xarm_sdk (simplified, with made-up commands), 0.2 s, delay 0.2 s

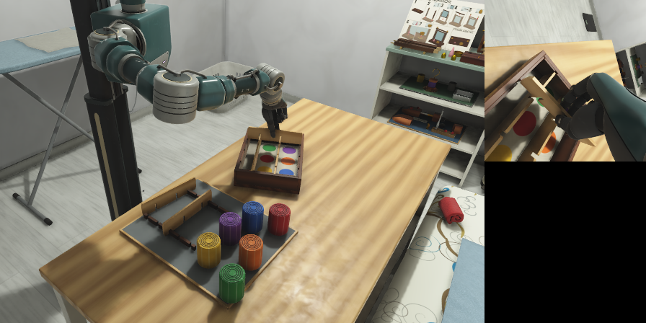R 509 -1 91, 27 -12 -95, -21 96 -18, 0, tips 17 40 123, 21 55 122, 3 53 120, -10 40 66, -21 39 59. Base. Camera 688 -1043 689, -21 80 -56, 96 28 4
arm.set_servo_cartesian([508.8, -0.7, 91.0, -169.2, 13.5, -165.0])
arm.set_gripper_position(0)
arm.move_thumb(16.6, 40.0, 123.4)
arm.move_index(21.0, 55.1, 122.3)
arm.move_middle(3.1, 52.7, 120.3)
arm.move_ring(-9.6, 40.3, 65.6)
arm.move_little(-21.4, 39.1, 59.4)
base.move(0.0, 0.0, 0.0)

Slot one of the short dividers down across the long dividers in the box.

arm.set_servo_cartesian([508.5, -1.3, 84.7, -169.1, 13.4, -164.7])
arm.move_thumb(19.1, 59.7, 115.1)
arm.move_index(20.1, 45.4, 117.9)
arm.move_middle(4.3, 45.5, 116.0)
arm.move_ring(-9.7, 40.4, 65.2)
arm.move_little(-21.0, 39.3, 59.1)
base.move(-0.2, -0.1, 0.0)
